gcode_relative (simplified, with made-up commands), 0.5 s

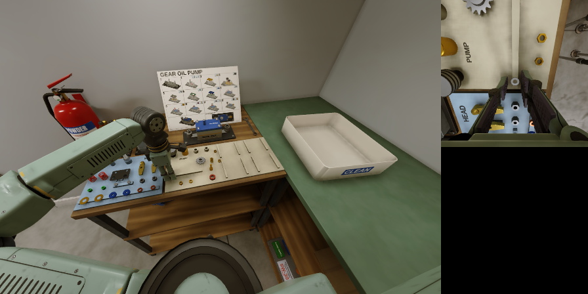R 619 74 30, 0 0 -100, -100 6 0, 26. Camera 234 -23 511, 68 -20 -70, -28 -96 0

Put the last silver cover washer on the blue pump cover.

G91 G1 X-0.1 Y0.1 Z-0.4 A0.0 B0.0 C0.0 S10.6
